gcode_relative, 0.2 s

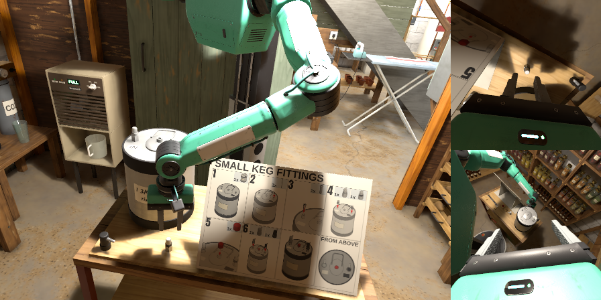R 320 -80 749, 24 71 -66, 93 3 37, 110. L 568 383 110, 2 -1 -100, 83 -55 2, 35. Base. Camera 882 891 687, -61 -62 -49, -75 66 8

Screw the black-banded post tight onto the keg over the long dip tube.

T1 G91 G1 X0.1 Y-0.3 Z0.0
T2 G91 G1 X0.7 Y-4.2 Z-21.6 A0.2 B1.0 C4.4 S35.5
